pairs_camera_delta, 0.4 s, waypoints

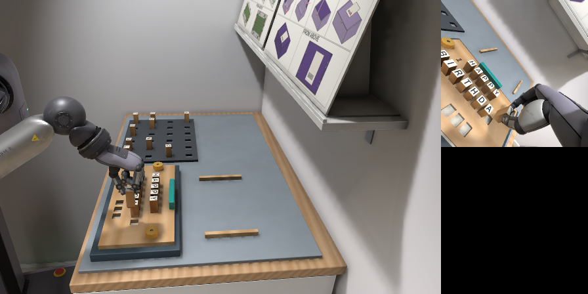R -189 90 734, -3 88 47, 99 -4 13, 5, tips 13 26 104, 13 51 105, 6 38 53, -8 36 47. Base. Camera 552, 3 -88 -47

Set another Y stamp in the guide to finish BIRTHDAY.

position x=+0 y=+31 z=+13 rotation rx=+0.0 ry=+1.2 rz=+0.6 grip=-5 thumb thumb_x=+1 thumb_y=+13 thumb_z=-4 index index_x=+2 index_y=-14 index_z=-5 middle middle_x=+0 middle_y=-1 middle_z=+1 ring ring_x=+0 ring_y=+0 ring_z=+0 | base forward=+0 left=+0 turn_left=+0.0
